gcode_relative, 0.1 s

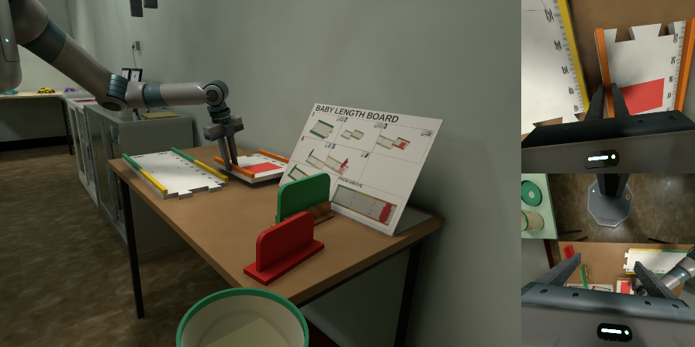R 360 35 495, 0 0 -100, 0 100 0, 128. L 666 291 46, 21 3 -98, 97 12 21, 17. Base. Camera 204 -731 383, 47 83 -31, 87 -49 1

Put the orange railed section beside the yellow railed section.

T2 G91 G1 X0.0 Y0.0 Z0.0 A0.0 B0.0 C0.0 S0.3
